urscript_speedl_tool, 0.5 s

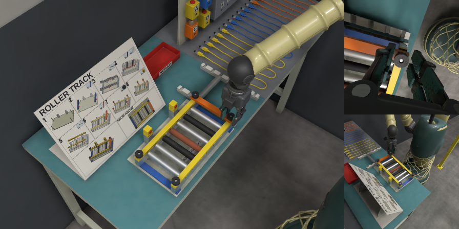R 207 1059 746, 0 100 0, 77 0 -63, 35. Base. Camera 1151, 0 82 58, 100 0 0

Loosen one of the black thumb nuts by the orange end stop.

speedl(in_tool([0.000, -0.001, 0.000, 0.00, 0.00, -0.09]), a=5)
rq_move(224)
set_base([0.000, 0.000, 0.000])
